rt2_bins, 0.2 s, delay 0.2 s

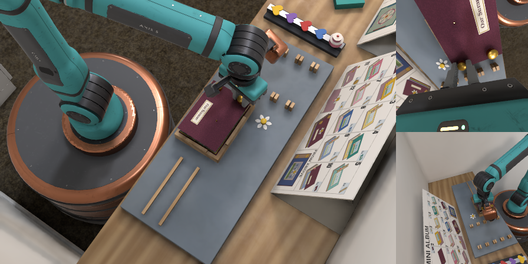R 550 -59 95, 0 0 -100, -81 58 0, 20. Base. Camera 584 -568 1140, -11 36 -93, 98 17 -5

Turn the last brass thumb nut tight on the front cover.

0 128 127 128 127 127 42 255 128 128 128
